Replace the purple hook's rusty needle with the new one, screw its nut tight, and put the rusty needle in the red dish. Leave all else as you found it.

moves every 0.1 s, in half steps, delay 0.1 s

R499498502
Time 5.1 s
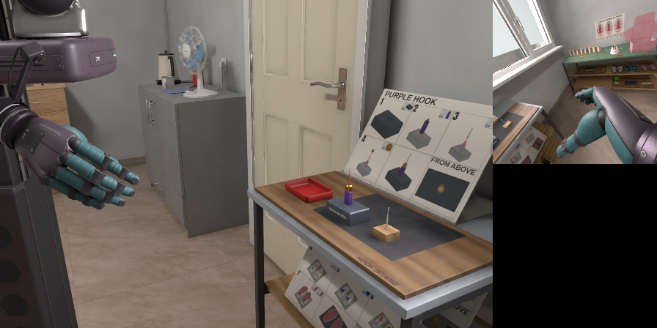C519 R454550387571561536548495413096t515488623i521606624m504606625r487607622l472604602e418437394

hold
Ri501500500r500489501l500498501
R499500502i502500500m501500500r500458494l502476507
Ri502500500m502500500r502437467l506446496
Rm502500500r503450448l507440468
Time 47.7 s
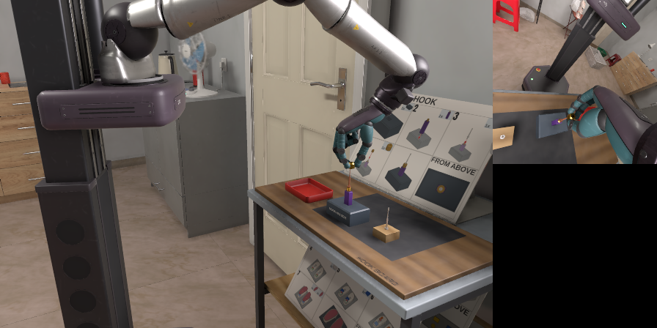C519 R561577476500600500402500520006t514537624i523559626m506556625r490543556l478542551e520480446

R565492492500584500500
R580512488501598498500
R583536487501612498500
R576556486501618498500
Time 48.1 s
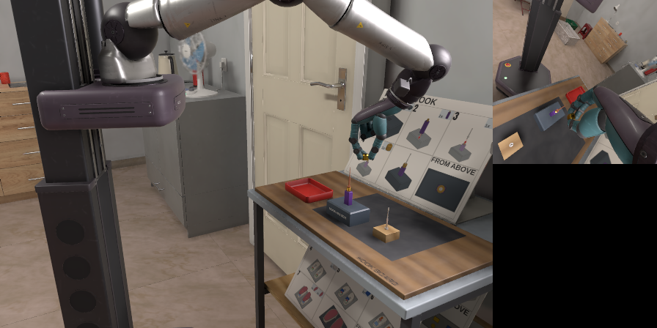C519 R570574475500600499422500562006t514537624i523559626m506556625r490543556l478542551e519482442

R555582490503618499500e484544442
R535602491503612499500
R515616496501592498500
R503618497501568498500
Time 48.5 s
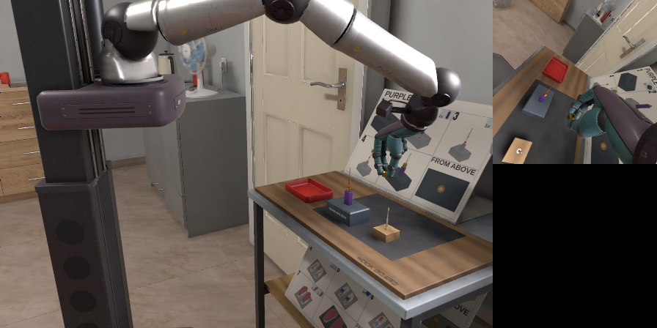C519 R581586473499600500477500597006t514537624i523559626m506556625r490543556l478542551e517489434

R497612501501540498500
R497598501
R497574501
R497550501499502497500
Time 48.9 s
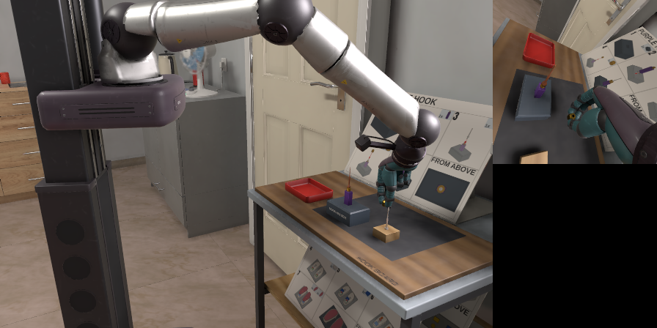C519 R582604473499600501507499600006t514537624i523559626m506556625r490543556l478542551e516498431

R496526498
R496512498
hold
hold
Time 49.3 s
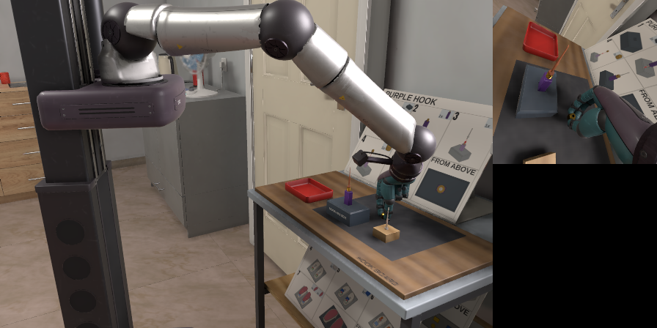C519 R582611473500600500508500600006t514537624i523559626m506556625r490543556l478542551e516503431

Rt502510497i499492497m500497499
R497502501500498500500t501503499i500497499m500499500
Rt500499500i500501500m500501500
R497500501t500497500i499503500m500503500
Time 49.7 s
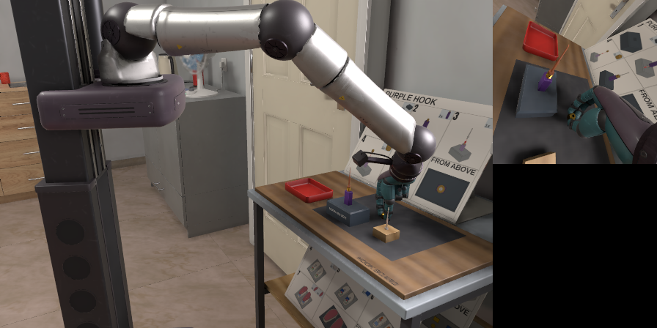C519 R582611473500600500508500600007t514536624i524559626m505556626r490543556l478542551e516503431

R497494501t500495500i499505500m500505500
R498484499t500487500i500512500m500514500r500500503l501498502
R498466499t501488500r500499503l501498503
R498454499500502500500t501493500i500505500m501507500r500498507l500498506
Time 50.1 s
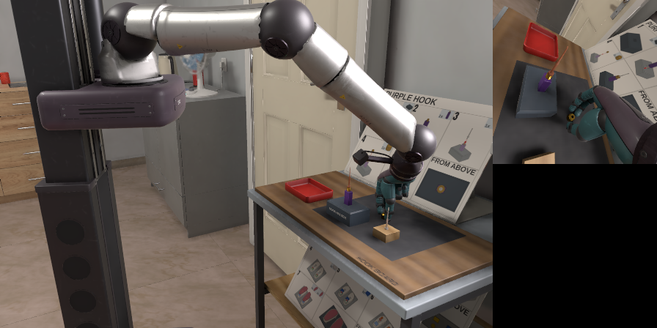C519 R582609473500600500508500600029t514525624i524570626m505569625r490542558l479540553e516502431

R497454501t501499500i500499500m501501500r500499504
R497464501
R497478501r500500502l500500502
hold
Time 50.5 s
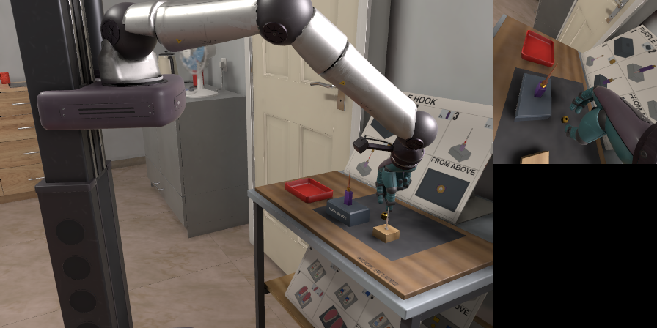C519 R582603473500600500508500600031t515524624i523569626m506570625r490541563l478539558e516496430

Rr500500502l501500502
Rr500500502
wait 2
Rt500499500i500502500m500499500
Rt500492502i499511502m499491494
Rt500479502i496524502m499478478
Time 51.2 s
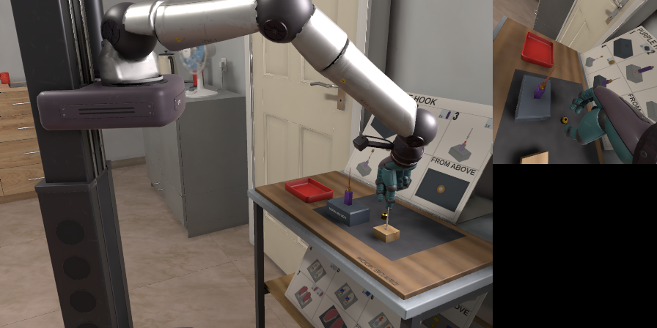C519 R582602473500600500508500600031t515524624i524570626m506570625r490541565l479539560e515496430

Rt500470499i495530498m499478463
Rt500473497i494523496m498487462
Ri495515496m500494474
Rm501498491
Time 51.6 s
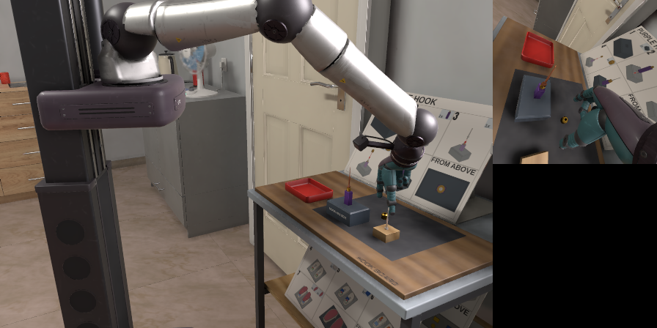C519 R582602473500600500508500600067t515492624i518603625m505545583r490541565l479539560e515496430

Ri498501499m501499494
hold
R497492501t500516501i498489501
R496484500i499488501
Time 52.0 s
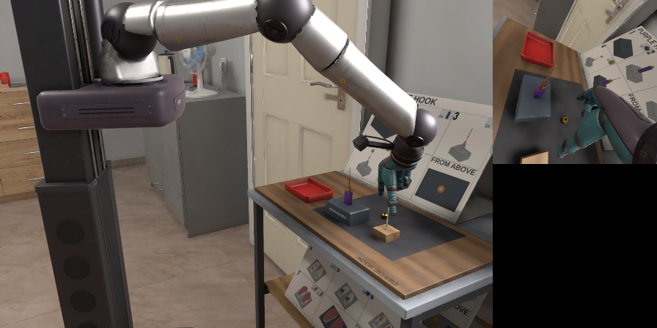C519 R582602473500600500508500600070t515488623i516603625m506544575r490541565l479539560e515496430

R489468500500498496500t500514500i500489500
R482448501501496487500t500512500i500490500
R471424502505494474500t500514500i500490500
R460406502508492458500t500515500i500489500
